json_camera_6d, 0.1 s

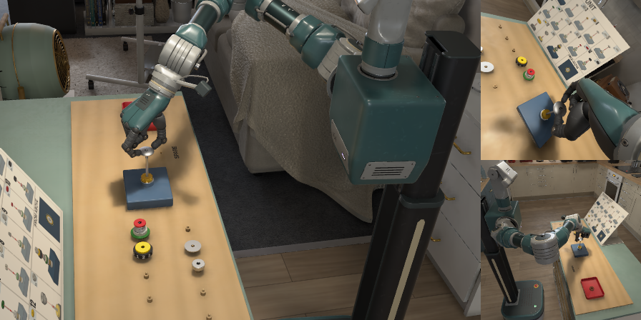R -205 -15 1336, -6 81 58, -73 36 -58, 17, tips 17 24 107, 17 67 108, 6 45 63, -10 43 56, -22 42 51. Base. Camera 894, 7 -81 -58
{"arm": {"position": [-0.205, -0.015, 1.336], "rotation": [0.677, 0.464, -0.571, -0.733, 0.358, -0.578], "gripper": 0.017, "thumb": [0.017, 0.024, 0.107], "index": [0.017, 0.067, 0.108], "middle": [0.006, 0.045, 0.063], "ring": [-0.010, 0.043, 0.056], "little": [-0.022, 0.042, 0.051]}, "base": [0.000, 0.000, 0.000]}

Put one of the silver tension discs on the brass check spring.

{"arm": {"position": [-0.206, -0.006, 1.343], "rotation": [0.677, 0.463, -0.572, -0.733, 0.358, -0.578], "gripper": 0.002, "thumb": [0.016, 0.032, 0.104], "index": [0.019, 0.058, 0.104], "middle": [0.006, 0.045, 0.063], "ring": [-0.011, 0.042, 0.056], "little": [-0.022, 0.042, 0.051]}, "base": [0.000, 0.000, 0.000]}
